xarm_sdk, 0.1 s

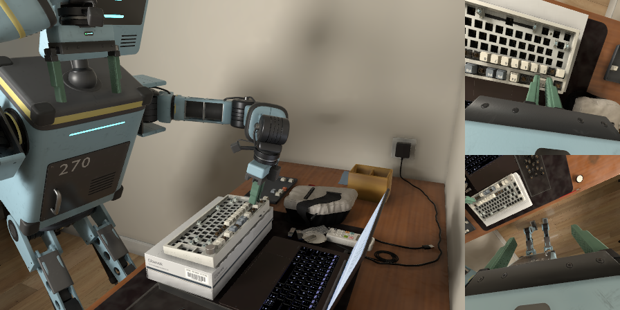R 400 -149 1216, 1 0 -100, 0 -100 0, 110. L 529 227 879, -25 -4 -97, -18 98 1, 12. Base. Camera 1073 -561 1319, -59 75 -31, 79 61 -2
right.set_servo_cartesian([400.1, -149.1, 1215.9, -179.9, -0.5, 0.0])
right.set_gripper_position(850)
left.set_servo_cartesian([528.9, 227.5, 878.5, 179.6, -14.7, -169.6])
left.set_gripper_position(94)
base.move(0.0, 0.0, 0.0)

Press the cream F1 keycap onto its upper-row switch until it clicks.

left.set_gripper_position(1)
base.move(0.0, -0.1, 0.0)
